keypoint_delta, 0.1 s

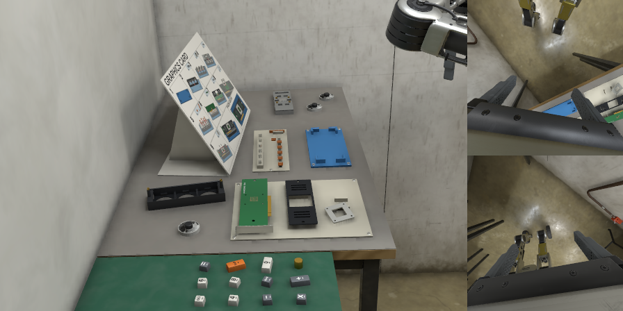R 704 488 1496, 0 100 0, 73 0 68, 110. L 512 477 1303, 0 100 0, -73 0 -68, 110. Base. Camera 722, -3 46 89, 100 7 0

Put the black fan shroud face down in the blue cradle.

R498500500501500500501500500 L499500499501500501501500501 B507500504
